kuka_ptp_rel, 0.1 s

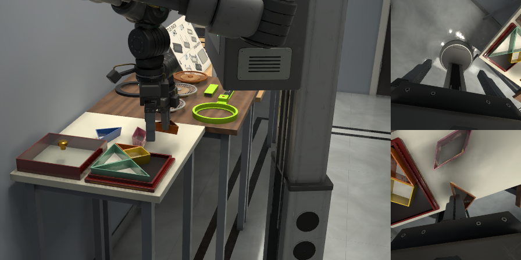R joints 60 64 -115 130 -60 -42 -4, 225 -392 90, -4 -9 -100, -44 -89 10, 2. L joints 104 -1 -112 141 -65 -7 -133, 291 77 284, 0 0 -100, 0 -100 0, 110. Torso joints 883. Camera 327 1362 821, -10 -91 -39, -99 10 2

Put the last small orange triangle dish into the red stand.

R: PTP_REL {A1 0.74, A2 -3.49, A3 -0.79, A4 0.46, A5 -1.96, A6 -1.08, A7 -3.25}
R: GRIP(0.2)
